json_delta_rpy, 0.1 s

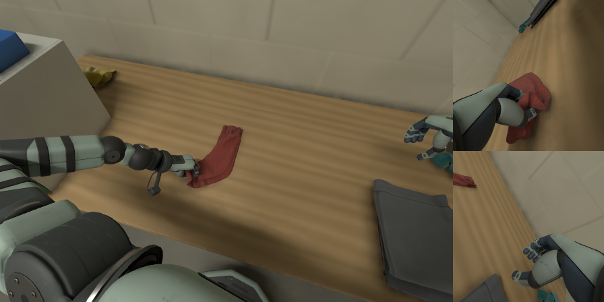R 575 -235 252, -1 0 -100, 90 43 -1, 36, tips 13 15 104, 18 63 106, 3 63 105, -11 64 102. L 379 294 16, 7 -5 -100, -76 65 -9, 0, tips 14 -37 103, 17 -50 105, 4 -49 105, -11 -46 102. Base. Head 26 54. Camera 119 33 652, 52 25 -82, 43 -90 0

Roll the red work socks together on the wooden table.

{"left": {"position": {"x": 0.9, "y": -1.0, "z": 4.1}, "rotation": {"roll": 1.9, "pitch": 2.1, "yaw": 0.0}}}
